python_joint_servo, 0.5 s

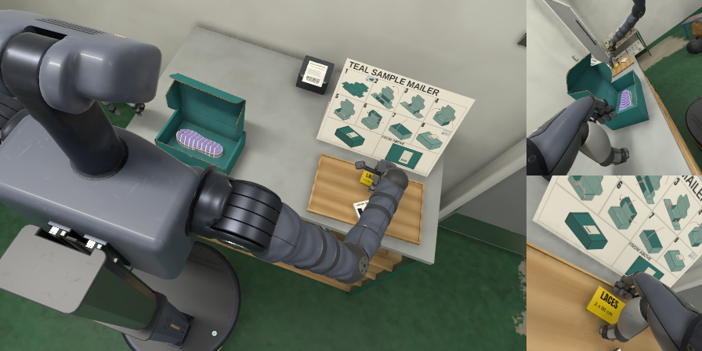R joints 10 46 -2 67 53 -45 -11, 526 -556 844, 1 0 -100, 99 -13 1, 63, tips 15 8 125, 21 86 126, 4 86 126, -13 87 122, -28 88 110. L joints -5 56 -5 106 103 -67 -70, 398 271 960, 7 -27 -96, -23 93 -28, 60, tips 15 -9 125, 21 -84 125, 4 -84 125, -13 -85 121, -28 -87 109. Torso joints 816. Base. Camera -129 -268 1856, 46 7 -88, 32 -94 10
right.servo_j([0.172, 0.803, -0.034, 1.162, 0.923, -0.788, -0.190])
right.gripper.move(0.063)
right.move_thumb(0.015, 0.008, 0.125)
right.move_index(0.021, 0.086, 0.126)
right.move_middle(0.004, 0.086, 0.126)
right.move_ring(-0.013, 0.087, 0.122)
right.move_little(-0.028, 0.088, 0.110)
left.servo_j([-0.082, 0.972, -0.094, 1.858, 1.799, -1.163, -1.229])
left.gripper.move(0.060)
left.move_thumb(0.015, -0.009, 0.125)
left.move_index(0.021, -0.084, 0.125)
left.move_middle(0.004, -0.084, 0.125)
left.move_ring(-0.013, -0.085, 0.121)
left.move_little(-0.028, -0.087, 0.109)
torso.move(0.816)
base.move(0.000, 0.000, 0.000)

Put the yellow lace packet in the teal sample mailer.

right.servo_j([0.174, 0.801, -0.038, 1.156, 0.923, -0.790, -0.192])
right.gripper.move(0.044)
right.move_thumb(0.015, 0.012, 0.124)
right.move_index(0.021, 0.082, 0.126)
right.move_middle(0.004, 0.081, 0.125)
right.move_ring(-0.013, 0.082, 0.122)
right.move_little(-0.028, 0.085, 0.110)
left.servo_j([-0.080, 0.971, -0.095, 1.858, 1.798, -1.164, -1.227])
left.move_ring(-0.012, -0.086, 0.121)
left.move_little(-0.027, -0.087, 0.109)
